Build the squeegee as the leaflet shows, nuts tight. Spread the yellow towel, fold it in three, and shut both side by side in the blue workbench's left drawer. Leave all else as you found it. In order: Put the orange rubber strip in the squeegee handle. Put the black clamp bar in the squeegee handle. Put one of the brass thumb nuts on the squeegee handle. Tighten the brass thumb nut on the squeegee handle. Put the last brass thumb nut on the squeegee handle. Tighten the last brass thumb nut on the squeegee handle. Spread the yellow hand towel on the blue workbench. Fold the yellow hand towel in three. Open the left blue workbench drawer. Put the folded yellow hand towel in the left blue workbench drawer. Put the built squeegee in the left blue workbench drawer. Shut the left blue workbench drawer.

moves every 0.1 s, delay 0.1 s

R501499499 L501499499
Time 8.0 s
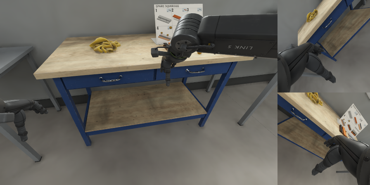C539 R523563350500600500496500600080t513490603i518589604m503590605r489590602l476588586e588516284 L418578304500600500504500400081t513510603i518411604m503410605r489410602l476412586e368555228 E498539

R501498499 L501498499
R501494499e499495501 L501494499e500494501
R501488499e499489501 L500488499e500488500
R500481499e500482501 L500481499e500481500
R501475499e499476501 L501475499e500475500
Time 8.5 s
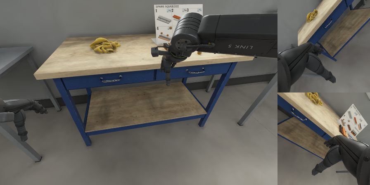C539 R523563350500600500496500600080t513490603i518589604m503590605r489590602l476588586e588516284 L418578304500600500504500400081t513510603i518411604m503410605r489410602l476412586e368555228 E498539

R501470499e499472500 L501469499e500470501
R501466499e499471499 L501465499e500468502
R501469499e499473500 L501468499e500470501
R501471499e499474500 L501471499e500472501
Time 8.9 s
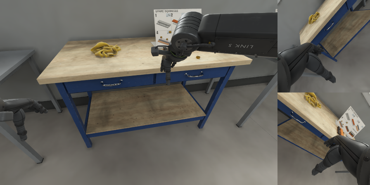C539 R523563350500600500496500600080t513490603i518589604m503590605r489590602l476588586e588515284 L418577304500600500504500400081t513510603i518411604m503410605r489410602l476412586e368553228 E498539

R501474499e500475501 L501474499e500474500
R500473499e500474501 L501474499e500473500
R500472499e500473501 L500472499e500472500
R501471499e500472501 L500471499e500471500
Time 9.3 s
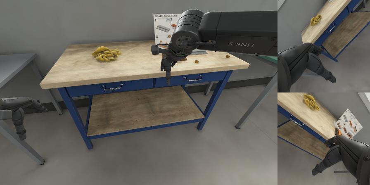C539 R523562350500600500496500600080t513490603i518589604m503590605r489590602l476588586e588515284 L418576304500600500504500400081t513510603i518411604m503410605r489410602l476412586e368553228 E498539

R501470499e500471500 L501470499e500470500
R501470499e500471500 L501470499e500470501
R501471499e499472500 L501470499e500470501
R501473499e500473501 L501472499e500472500
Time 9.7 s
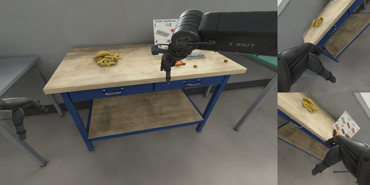C539 R523562350500600500496500600080t513490603i518589604m503590605r489590602l476588586e588516284 L418576304500600500504500400081t513510603i518411604m503410605r489410602l476412586e368554228 E498539

R501472499e500473501 L501472499e500471500
R501471499e500472501 L501471499e500471500
R501470498e499471500 L501471499e500470500
R501472498e499472500 L501472498e500471500
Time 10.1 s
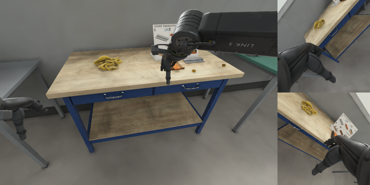C539 R523562350500600500496500600080t513490603i518589604m503590605r489590602l476588586e588516284 L418576304500600500504500400081t513510603i518411604m503410605r489410602l476412586e368554228 E498539

R501473498e499473501 L501473498e500472500
R501473499e499474501 L501473499e500472500
R501475499e500475501 L500475499e500474500
R501479499e500476502 L500479499e500476499
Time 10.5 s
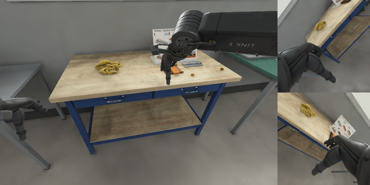C539 R523562350500600500496500600080t513490603i518589604m503590605r489590602l476588586e588515284 L418576304500600500504500400081t513510603i518411604m503410605r489410602l476412586e368553228 E498539

R501486499e500482502 L501485499
hold
hold
hold
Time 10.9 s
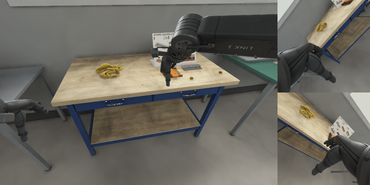C539 R523563350500600500496500600080t513490603i518589604m503590605r489590602l476588586e588516284 L418578304500600500504500400081t513510603i518411604m503410605r489410602l476412586e368555228 E498539

hold
E498499
E489493
E479487
E479487
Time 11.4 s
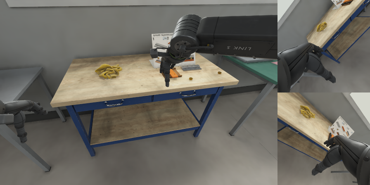C539 R522564350500600500495500600080t513490603i518589604m503590605r489590602l476588586e587517285 L417578303500600500505500400081t513510603i518411604m503410605r489410602l476412586e368555226 E497538

hold
hold
hold
hold
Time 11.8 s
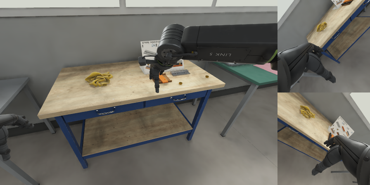C536 R512565351500600500488500599080t513490603i518589604m503590605r489590602l476588586e583518291 L411580297500600500512500401081t513510603i518411604m503410605r489410602l476412586e368556217 E493536

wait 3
R500500498500500501500
R498502495498500504500
R494506490494501509500
R489510484488503516500e507508501
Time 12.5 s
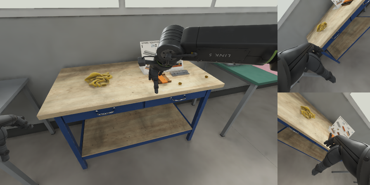C536 R512566350498600499487501599080t513490603i518589604m503590605r489590602l476588586e583518291 L411580297500600500512500401081t513510603i518411604m503410605r489410602l476412586e368556216 E493536

R484512477482505523500e511512500
R478511470476507531500e515515499
R474507464471510538500e520521499
R471499460465514544500e524524497
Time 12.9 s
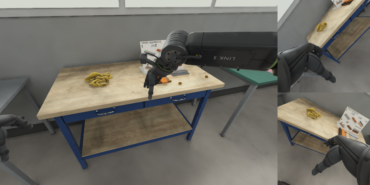C536 R505569342472594479491519598080t513490603i518589604m503590605r489590602l476588586e586521291 L411579297500600500512500401081t513510603i518411604m503410605r489410602l476412586e368556216 E493536

R472488460458518550500e527527495
R475476465452523554500e529531493
R482463474445528557500e531533490
R493454488439533558500e532535486
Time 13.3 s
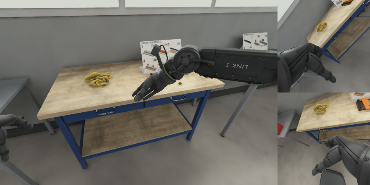C536 R493564329424548456489557582080t513490603i518589604m503590605r489590602l476588586e594529290 L411579297500600500512500401081t513510603i518411604m503410605r489410602l476412586e368556216 E493536

R508450504433537559500e533536482
R526453521428541558500e534537477
R544464536423543557500e533535473
R561483546419544555500
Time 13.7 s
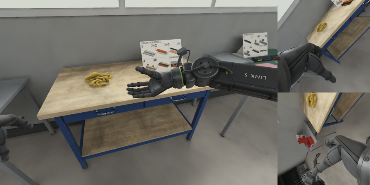C536 R493548330405474482469586540080t513490603i518589604m503590605r489590602l476588586e605540285 L411579297500600500512500401081t513510603i518411604m503410605r489410602l476412586e368556216 E493536

R574507548416545552500
R582532543414544549500
R584554530414544546500e527525459
R581572512416543543500e523521458
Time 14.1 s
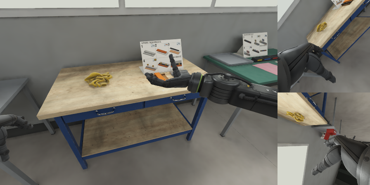C536 R516545348445450567426567489080t513490603i518589604m503590605r489590602l476588586e615550274 L411579297500600500512500401081t513510603i518411604m503410605r489410602l476412586e368556216 E493536

R573584491417540538500e520517458
R563588470420538535500
R551585452424535531500
R540576438428532526500
